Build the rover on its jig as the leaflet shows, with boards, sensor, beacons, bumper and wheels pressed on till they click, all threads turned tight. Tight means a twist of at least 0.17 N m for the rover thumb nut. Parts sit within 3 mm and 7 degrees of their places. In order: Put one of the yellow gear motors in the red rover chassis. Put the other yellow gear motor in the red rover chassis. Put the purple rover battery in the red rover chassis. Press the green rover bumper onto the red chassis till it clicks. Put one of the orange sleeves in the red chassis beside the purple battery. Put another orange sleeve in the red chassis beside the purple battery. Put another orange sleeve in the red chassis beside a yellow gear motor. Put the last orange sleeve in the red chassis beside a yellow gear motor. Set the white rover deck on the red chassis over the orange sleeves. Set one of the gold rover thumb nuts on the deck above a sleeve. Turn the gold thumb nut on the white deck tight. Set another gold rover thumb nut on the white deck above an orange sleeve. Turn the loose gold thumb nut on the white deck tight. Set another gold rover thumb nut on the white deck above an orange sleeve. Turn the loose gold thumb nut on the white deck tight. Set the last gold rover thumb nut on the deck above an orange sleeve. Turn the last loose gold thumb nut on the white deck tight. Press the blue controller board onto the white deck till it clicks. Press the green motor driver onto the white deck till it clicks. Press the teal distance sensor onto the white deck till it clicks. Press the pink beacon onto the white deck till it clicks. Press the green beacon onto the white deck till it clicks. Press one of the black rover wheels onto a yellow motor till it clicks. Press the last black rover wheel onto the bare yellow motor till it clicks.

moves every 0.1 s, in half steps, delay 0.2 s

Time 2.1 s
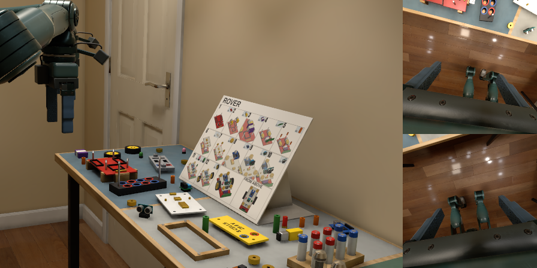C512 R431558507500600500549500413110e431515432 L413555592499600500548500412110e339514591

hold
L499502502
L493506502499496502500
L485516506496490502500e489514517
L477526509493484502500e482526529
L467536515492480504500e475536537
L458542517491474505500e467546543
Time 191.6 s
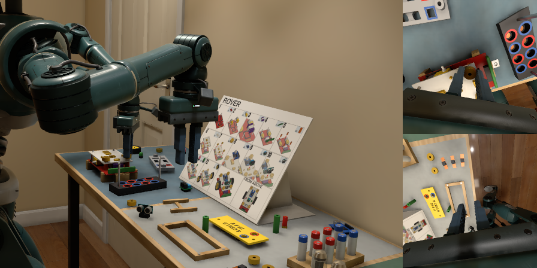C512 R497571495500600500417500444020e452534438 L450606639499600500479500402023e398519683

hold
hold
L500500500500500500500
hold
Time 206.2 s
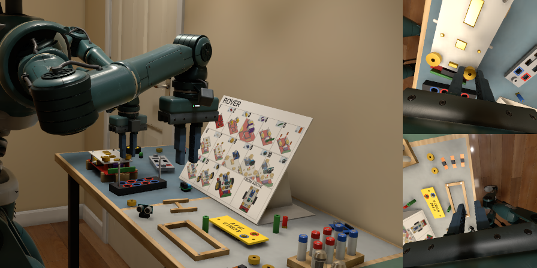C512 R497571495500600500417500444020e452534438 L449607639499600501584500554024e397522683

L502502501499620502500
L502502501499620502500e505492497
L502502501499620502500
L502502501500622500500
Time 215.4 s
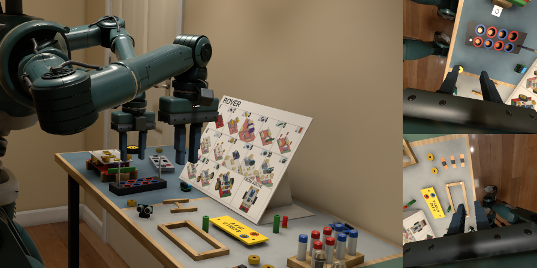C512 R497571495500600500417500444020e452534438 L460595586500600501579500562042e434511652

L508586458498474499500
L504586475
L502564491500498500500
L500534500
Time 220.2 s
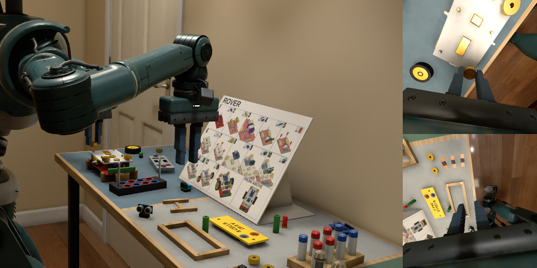C512 R497571496500600500417500444020e452534438 L419603658499600500430499429024e354525687

hold
L500508500
L499514502
L499514502
L500510500
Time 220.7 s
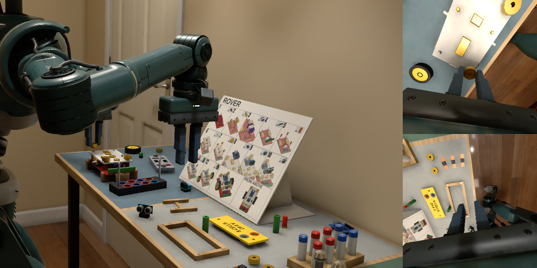C512 R497571495500600500417500444020e452534438 L419604658499600500430499429024e354525687

L500508500
L500508500
hold
hold
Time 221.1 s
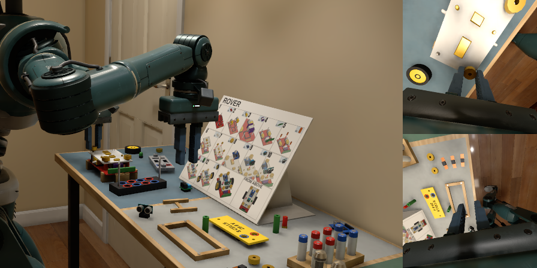C512 R497571495500600500417500444020e452534438 L419606658500600500430500429024e355526687

L500502500500548500500
L502502501500598500500
L502500501500618500500
L500502500500620500500
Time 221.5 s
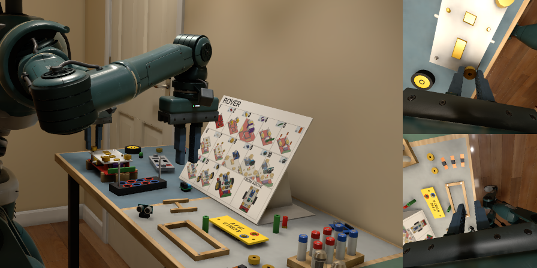C512 R497571495500600500417500444020e452534438 L419606658500600500415500447024e355526687

L500502500500622500500
L500502500500620500500e503494500
L500502500500620500500
L500502500500620500500
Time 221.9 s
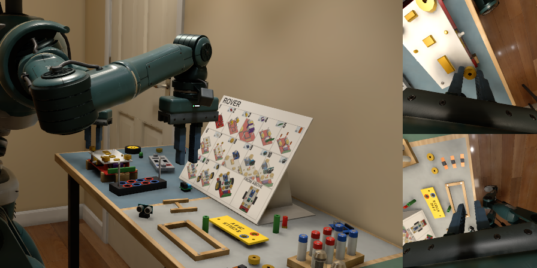C512 R497571495500600500417500444020e452534438 L419606658499600500406499533024e355526687

L500502500500620500500
L500502500500620500500
L500502500498620499500
L500502500498620499500
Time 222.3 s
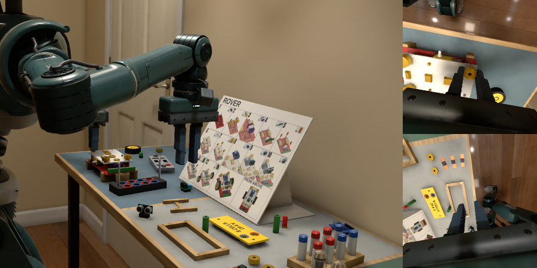C512 R497571495500600500417500444020e452534438 L419606658499600500466500594024e355526687

L500502500500620500500
L500502500500620500500
L500502500498620499500e501496498
L500502500498620499500
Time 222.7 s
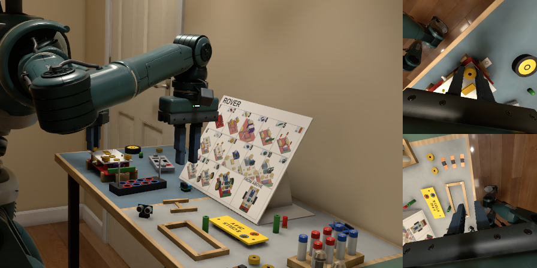C512 R497571495500600500417500444020e452534438 L419606658499600500552500586024e355526687

L500502500500620500500
L500502500500620500500
L500502500500620500500
L502502501500618500500
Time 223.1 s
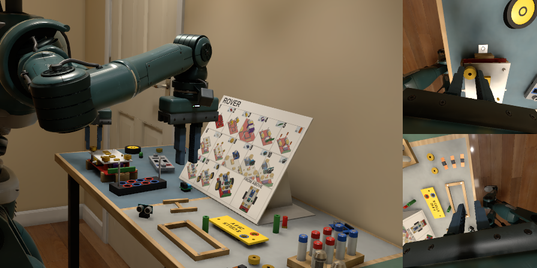C512 R497571495500600500417500444020e451533438 L419606658499600500599501514024e355526687

L502502501498620499500
L502502501498620499500
L502502501500620497500
L502502501500620497500
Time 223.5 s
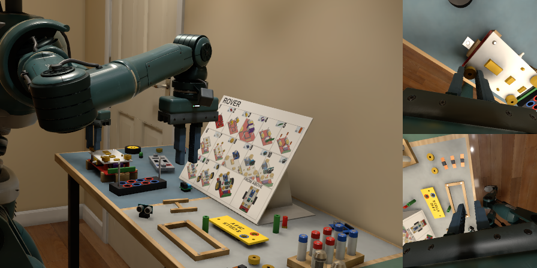C512 R497571495500600500417500444020e451533438 L419606658499600500573501432024e355526687

Re502500501 L502502501500620500500e503494500
L502502501500612500500
L502502501500570500500
L502502501500526500500
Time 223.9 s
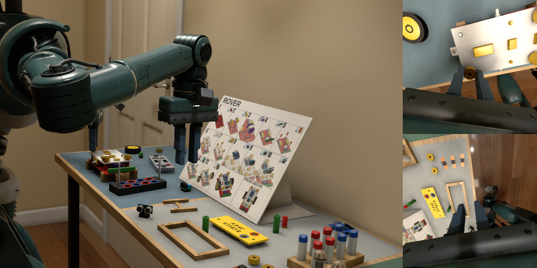C512 R497571495500600500417500444020e451533438 L419606658499600500494500400024e355526687

hold
hold
L500500500500500500500
hold
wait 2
